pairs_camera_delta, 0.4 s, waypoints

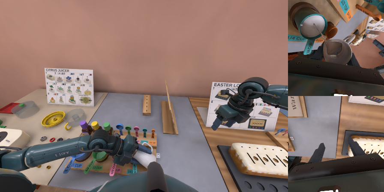R 363 139 447, 0 80 60, 98 -13 17, 71. L 2 268 424, 80 50 33, 57 -81 -15, 55. Base. Head 5 38. Camera 569, 0 -79 -61

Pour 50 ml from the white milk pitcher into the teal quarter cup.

R: position x=+0 y=+0 z=+0 | L: position x=-2 y=-2 z=+0 rotation rx=+5.6 ry=-6.8 rz=+8.8 grip=-9 | base forward=+0 left=+0 turn_left=+0.0 | head pan=-0.3 tilt=+0.0
